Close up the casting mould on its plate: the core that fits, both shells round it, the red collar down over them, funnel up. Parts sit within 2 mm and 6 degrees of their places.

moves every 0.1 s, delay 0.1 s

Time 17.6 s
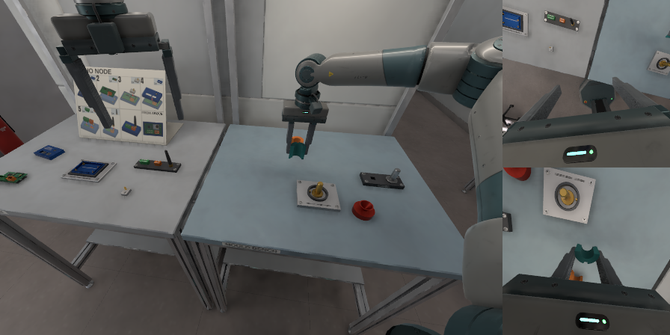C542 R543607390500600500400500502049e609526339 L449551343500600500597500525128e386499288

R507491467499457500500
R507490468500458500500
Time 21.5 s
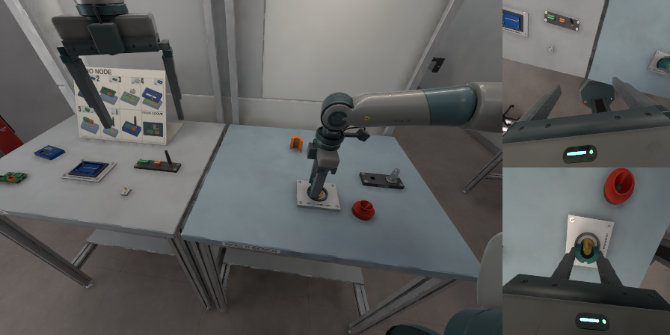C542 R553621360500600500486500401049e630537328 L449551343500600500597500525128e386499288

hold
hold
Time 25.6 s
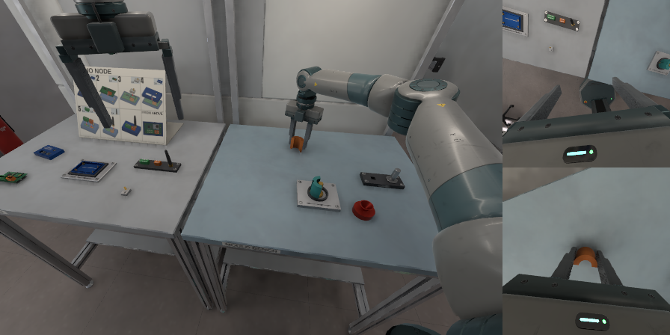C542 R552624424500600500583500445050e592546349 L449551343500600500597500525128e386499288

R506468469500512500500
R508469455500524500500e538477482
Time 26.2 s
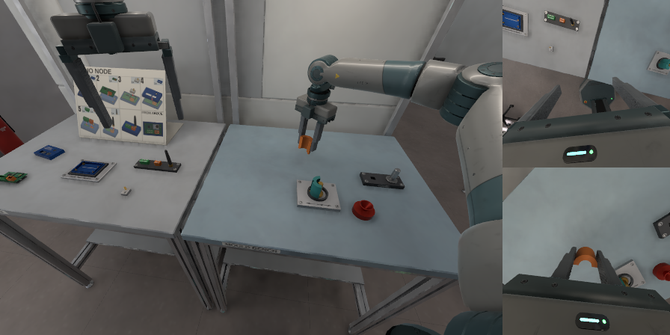C542 R556611403500600501558501419049e611536341 L449551343500600500597500525128e386499288

R510479440498529500500
R510479440498529500500e532489474
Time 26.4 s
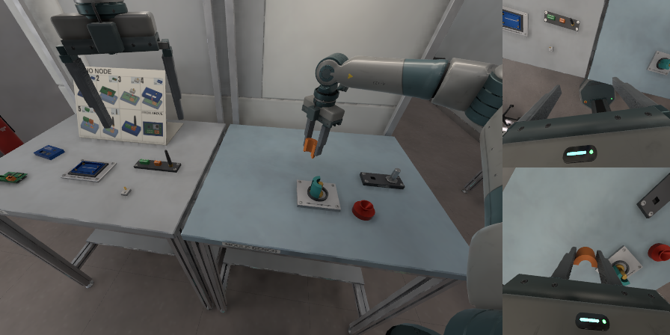C542 R557608395500600501547501412049e619535335 L449551343500600500597500525128e386499288

R510479440499529500500e530491474
R510481440499529500500e529492473
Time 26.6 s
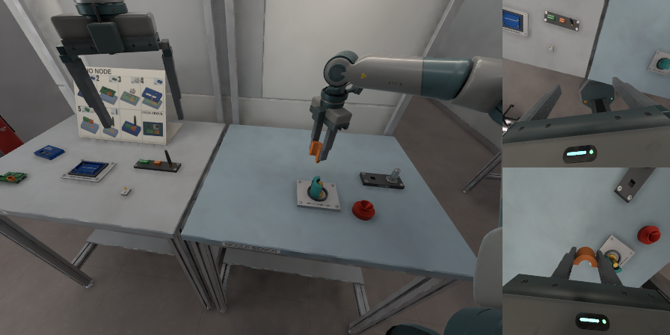C542 R559604382500600501527501404049e625533331 L449551343500600500597500525128e386499288

R509490441499530500500e525498476
R507501446498530500500e523504479
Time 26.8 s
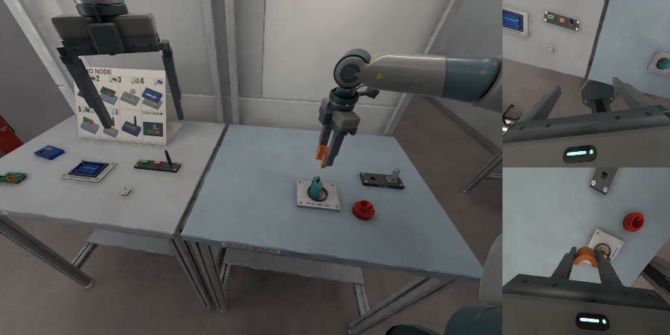C542 R561601372500600501509501400049e631531325 L449551343500600500597500525128e386499288

R503518458498522500500e516509487
R500532473e507513496
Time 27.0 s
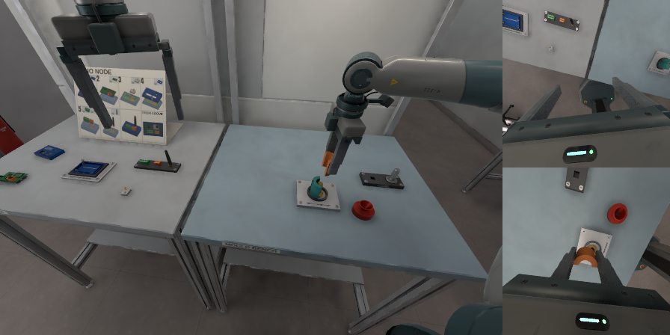C542 R563602363500600501491501400049e636532321 L449551343500600500597500525128e385499288

R497540487e501514503
R496538495
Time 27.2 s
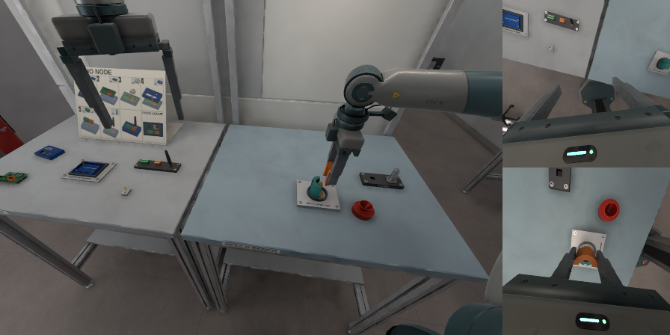C542 R563608359500600500486500401049e637534320 L449551343500600500597500525128e385499288

R496525498
hold
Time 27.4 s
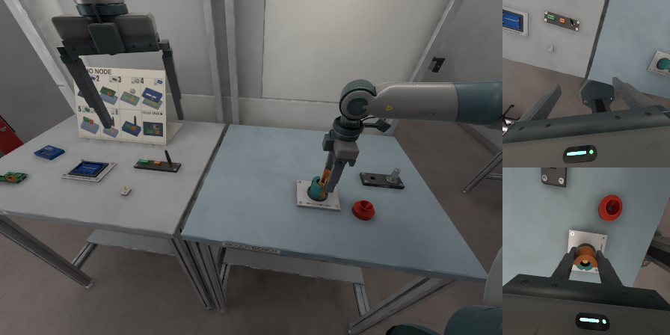C542 R562615358500600499485499401049e637536320 L449551343500600500597500525128e386499288

hold
hold
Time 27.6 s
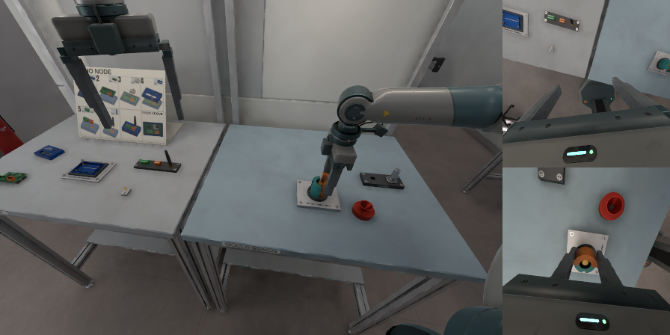C542 R562617358500600499486499401049e637537321 L449551343500600500597500525128e386499288

hold
R499499499
R498500500
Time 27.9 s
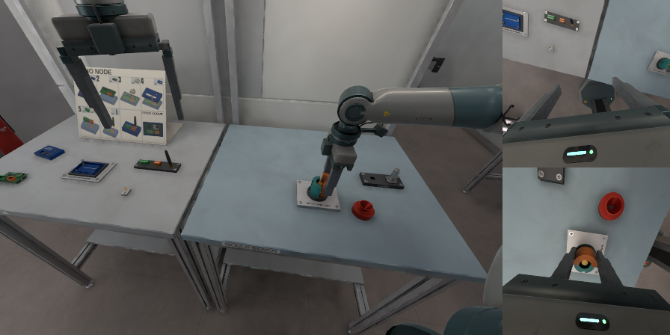C542 R562617358500600500486500401049e637538321 L449551343500600500597500525128e385499288

R496501500
R496503500
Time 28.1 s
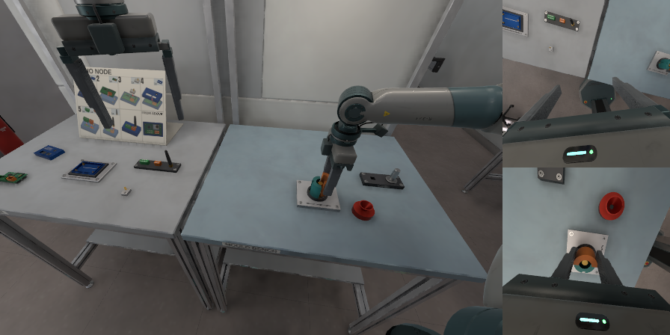C542 R562617358500600499486499401049e637538321 L449551343500600500597500525128e385499288

R497505499
R499506499
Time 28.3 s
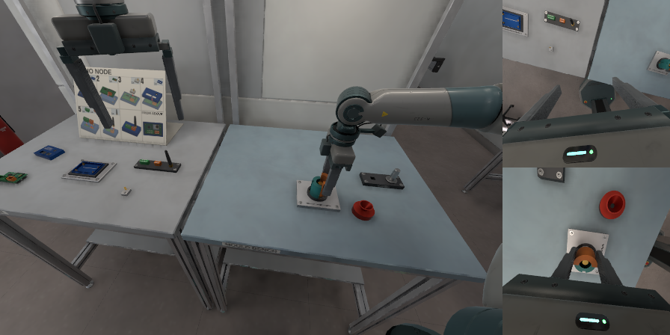C542 R561617359500600499486499401049e636538322 L449551343500600500597500525128e385499288

R499506499
R500505499
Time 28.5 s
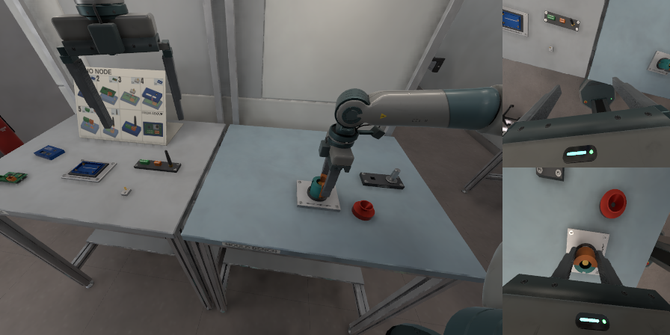C542 R561619359500600499486499401049e636538322 L449551343500600500597500525128e386499288

R499505499
R500505499
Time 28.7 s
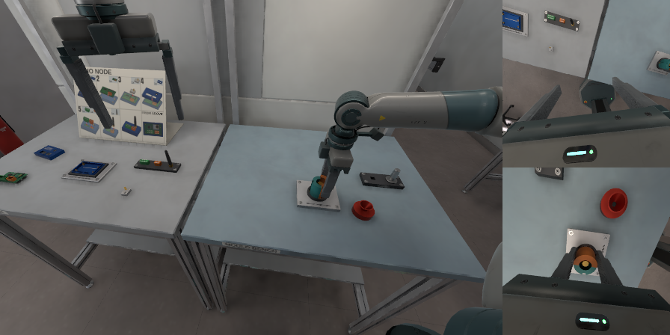C542 R561620359500600499486499401049e636539322 L449551343500600500597500525128e385499288

R499504499
hold
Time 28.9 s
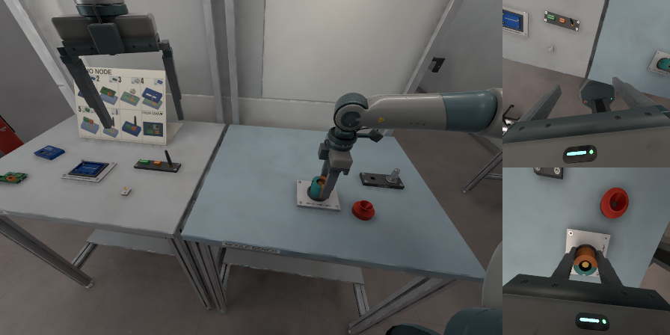C542 R561621359500600499486499401049e636539322 L449551343500600500597500525128e386499288

hold
hold
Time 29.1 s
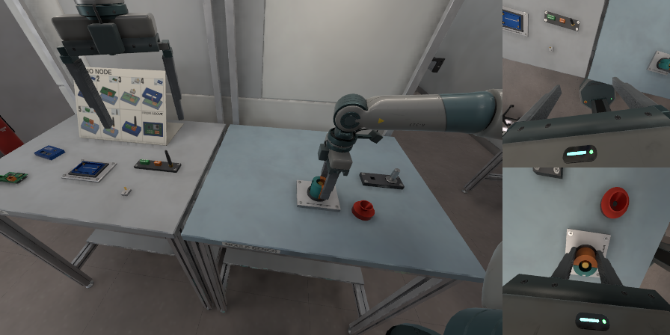C542 R561621359500600500486500401049e636539322 L449551343500600500597500525128e386499288

R499500499500499500523
hold
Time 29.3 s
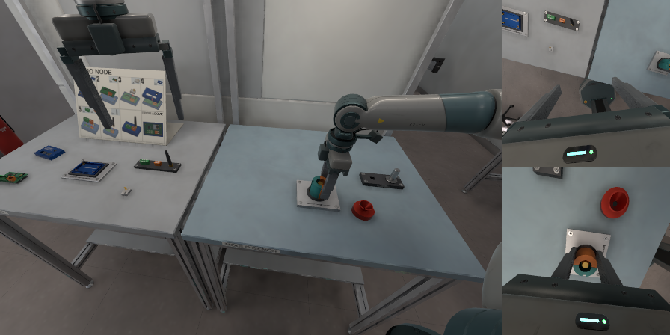C542 R561621359500600500486500401049e636539323 L449551343500600500597500525128e386499288

hold
hold
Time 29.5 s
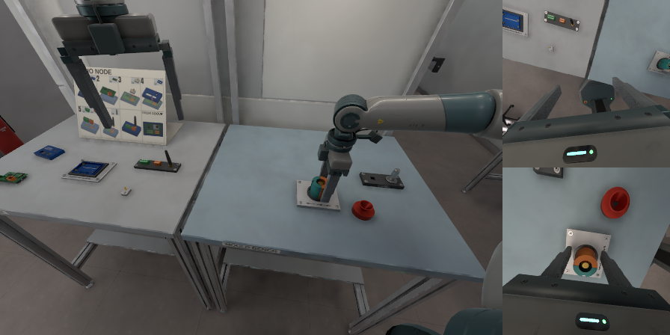C542 R561622359500600500486500401072e636540322 L449551343500600500597500525128e386499288

hold
hold
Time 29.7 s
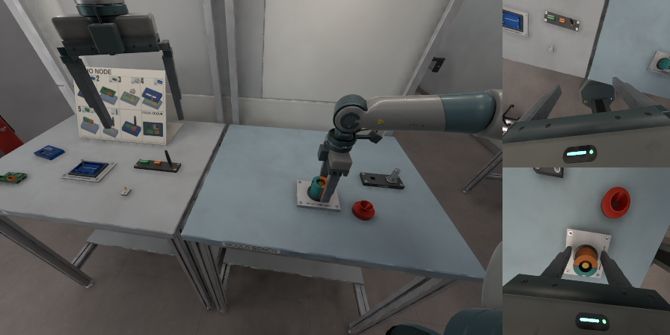C542 R561622359500600500486500401072e636540322 L449551343500600500597500525128e386499288

hold
R500496499
R500482499
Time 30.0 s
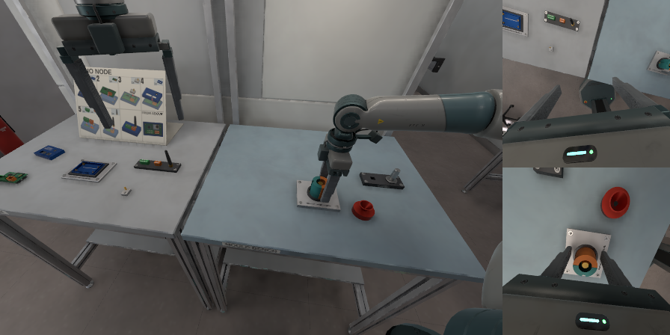C542 R561622359500600500486500401072e636540322 L449551343500600500597500525128e386499288

R503468497500500500504
R518468488
